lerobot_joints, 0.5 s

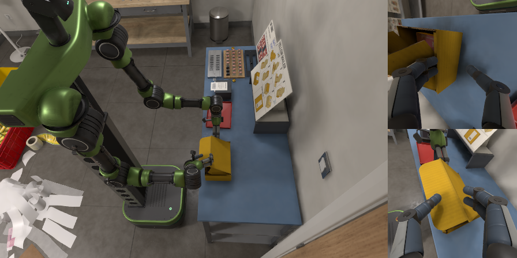R joints 2 -8 102 50 -105 -3, 456 -51 986, 48 70 -52, 87 -33 36, 41, tips 0 -30 146, 12 28 147, -12 28 146. L joints 1 9 75 1 -84 -92, 511 136 866, -1 -65 -76, 1 76 -65, 54, tips 0 35 146, 12 -36 147, -12 -35 147. Torso joints 779. Base. Camera 525 -635 2155, -10 54 -83, 99 5 -9
{"right_j1.pos": 1.7, "right_j2.pos": -7.9, "right_j3.pos": 101.6, "right_j4.pos": 50.1, "right_j5.pos": -104.8, "right_j6.pos": -3.3, "right_grip.pos": 33, "right_thumb_x.pos": 0.0, "right_thumb_y.pos": -29.9, "right_thumb_z.pos": 145.7, "right_index_x.pos": 11.5, "right_index_y.pos": 28.4, "right_index_z.pos": 147.0, "right_middle_x.pos": -11.5, "right_middle_y.pos": 28.4, "right_middle_z.pos": 146.2, "left_j1.pos": 1.1, "left_j2.pos": 9.0, "left_j3.pos": 74.7, "left_j4.pos": 0.9, "left_j5.pos": -83.7, "left_j6.pos": -91.9, "left_grip.pos": 43, "left_thumb_x.pos": 0.0, "left_thumb_y.pos": 35.4, "left_thumb_z.pos": 145.7, "left_index_x.pos": 11.5, "left_index_y.pos": -35.5, "left_index_z.pos": 146.7, "left_middle_x.pos": -11.5, "left_middle_y.pos": -35.3, "left_middle_z.pos": 146.8, "t1.pos": 779.1, "forward.pos": 0.0, "left.pos": 0.0, "turn_left.pos": 0.0}

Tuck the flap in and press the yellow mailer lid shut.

{"right_j1.pos": 0.5, "right_j2.pos": -10.8, "right_j3.pos": 102.5, "right_j4.pos": 45.7, "right_j5.pos": -96.5, "right_j6.pos": -11.0, "right_grip.pos": 32, "right_thumb_x.pos": 0.0, "right_thumb_y.pos": -29.6, "right_thumb_z.pos": 145.0, "right_index_x.pos": 11.5, "right_index_y.pos": 28.2, "right_index_z.pos": 147.1, "right_middle_x.pos": -11.5, "right_middle_y.pos": 28.3, "right_middle_z.pos": 146.3, "left_j1.pos": 0.7, "left_j2.pos": 9.0, "left_j3.pos": 74.3, "left_j4.pos": 0.3, "left_j5.pos": -83.6, "left_j6.pos": -91.3, "left_grip.pos": 30, "left_thumb_x.pos": 0.0, "left_thumb_y.pos": 35.8, "left_thumb_z.pos": 145.8, "left_index_x.pos": 11.5, "left_index_y.pos": -28.3, "left_index_z.pos": 145.7, "left_middle_x.pos": -11.5, "left_middle_y.pos": -29.1, "left_middle_z.pos": 145.8, "t1.pos": 778.8, "forward.pos": 0.1, "left.pos": 0.2, "turn_left.pos": 0.0}
